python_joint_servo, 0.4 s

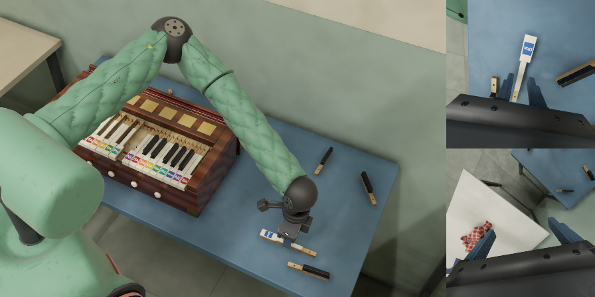R joints 120 57 -105 88 -75 100 -129, 809 -463 437, 0 0 -100, 35 94 0, 110. L joints 97 12 -114 108 89 -67 26, 613 -141 38, -1 0 -100, 93 36 0, 30. Torso joints 571. Camera -18 -520 1243, 46 46 -76, 72 -69 1
right.servo_j([2.087, 0.994, -1.831, 1.538, -1.303, 1.751, -2.253])
right.gripper.move(0.110)
left.servo_j([1.690, 0.211, -1.984, 1.885, 1.560, -1.165, 0.446])
left.gripper.move(0.030)
torso.move(0.571)

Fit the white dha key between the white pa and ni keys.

left.servo_j([1.670, 0.210, -1.997, 1.881, 1.531, -1.151, 0.458])
